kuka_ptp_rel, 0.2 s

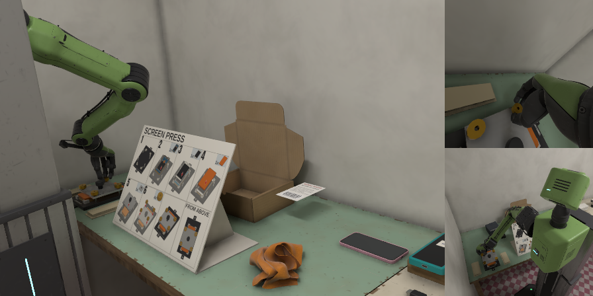R joints -39 53 106 -59 98, 271 -490 51, 2 -3 -100, 50 -86 4, 24, tips 15 28 124, 24 67 125, 6 68 125, -10 42 57. Torso joints 789. Base. Camera -1096 345 528, 66 -70 -26, -74 -66 -10

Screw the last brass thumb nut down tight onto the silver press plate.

PTP_REL {A1 -7.27, A2 8.81, A3 -4.19, A4 22.36, A5 -8.38}
GRIP(21.5)
SET_thumb({thumb_x 0.7, thumb_y -2.9, thumb_z 0.8})
SET_index({index_x 0.1, index_y -4.0, index_z 0.1})
SET_middle({middle_x 1.0, middle_y -1.9, middle_z 0.2})
SET_ring({ring_x 0.0, ring_y -2.0, ring_z 8.9})
